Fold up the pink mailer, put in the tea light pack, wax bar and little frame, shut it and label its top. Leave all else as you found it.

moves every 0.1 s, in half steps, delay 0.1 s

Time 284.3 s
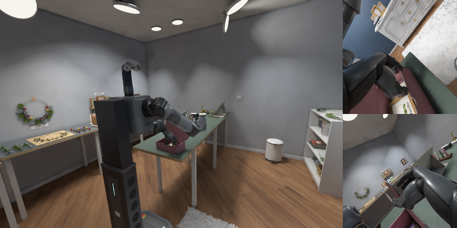C512 R519600598401514509505478597033t517522624i526571625m506571624r485572621e538585487 L491642566513598518419500559051t516488624i527421625m506420625r484419621e384590581

R508502490537500473500t500505500i500495500m500495500r500495500
R502502488537498473500t500504500i500495500e495506496
R497504486537498473500t500501500i500499500m500499500
R495506485537500473500t501508498i500496499m500497499r501494500
R493506485537500473500t501517495i499490497m500495498
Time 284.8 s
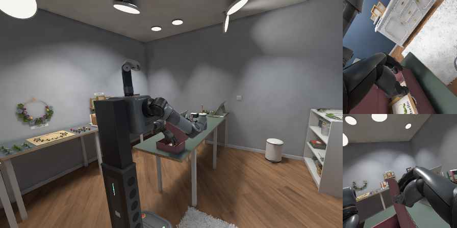C512 R519600594407534516496447584019t517528624i525565625m506563625r486564621e537587485 L491642567513598518419500559050t517487623i527421625m506420625r484419621e384590581

R494508483535500474500t501522492i499486495m500494497
R493510485535498474500t500518493m500496498
R493512485537498473500t500515495i499485495r500499500e490512492
R493512485538498471500i499483495 Lt506495501
R493514485536498471500t498515495m500499500
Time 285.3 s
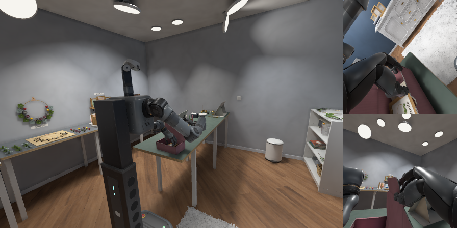C512 R516601590418547532480423561011t520534622i525567625m506557622r486558621e534592478 L491642567513598518419500559050t517487623i527421625m506420625r484419621e384590581

R492518486536496471500t497514496i499485496
R495518490536496471500t496511496i499486496m500500501 Lt506494500
R496520492534498470500t496508497i499487496m500501501
R498520495534498470500t496504498i499488497m500502501
R500522496534498470500t496502499i499490498m500502501e490508505
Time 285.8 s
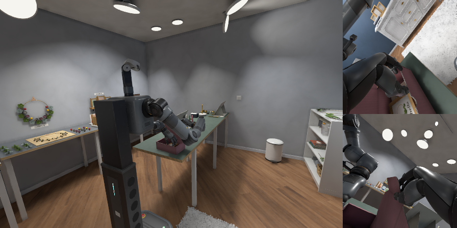C512 R513603586431552550460414532010t519535622i525567625m506557623r486558621e530596474 L491641566513597518419500559050t517487624i527421625m506420625r484419621e384590581

R501524498536498471500t497501500e490506505
R503526499536498471500
R503526499534498470500t497501500i500492498m500501500
R503526499534500470500t498500500i500493498
R503526499536500471500t499498500i500494498m500502500
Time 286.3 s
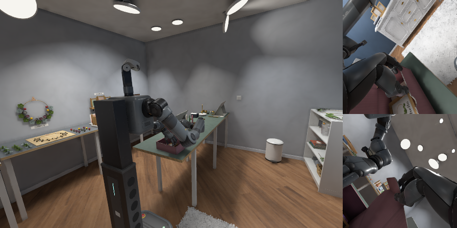C512 R512606585444547568438422503012t517534623i525566625m506559623r486558621e527598472 L491641567513597518419500559050t517487624i527421625m506420625r484419621e384590581

R504528501536498471500i500495499m500502501
R504528501534498470500
R506528502534500472500t501504499i499494499m500499500 Lt506495499
R504526501527500478500t502508498i499492498m500498499
R506518502513500488500t501505499i499493498
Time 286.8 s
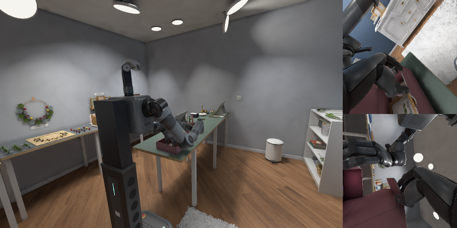C512 R512609585455534583420445479014t516533622i525565625m506561624r486558621e523601471 L491642567513598518419500559050t517487624i527420625m506420625r484419621e384590581

hold
hold
R510504508480500514500t500501500i500495499e510494514 Lt506494501
R512498513460500528500i500498500
R516496514452500533500t500499500i500501500 Li500499500
